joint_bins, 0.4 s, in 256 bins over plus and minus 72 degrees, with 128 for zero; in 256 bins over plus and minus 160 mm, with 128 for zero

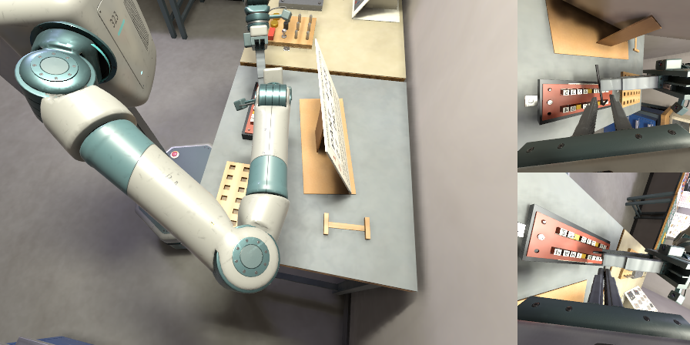R joints 66 46 -83 130 -108 43 -95, 468 2 915, 9 76 -65, 0 65 76, 4. L joints 60 45 -74 133 76 -55 -98, 428 10 911, 0 -71 -71, 0 -71 71, 30. Torso joints 688. Base. Camera 416 -599 1540, -2 45 -89, 100 -5 -5

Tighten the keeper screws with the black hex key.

128 128 128 128 128 128 128 1 128 127 128 128 127 128 128 27 128 128 128 128
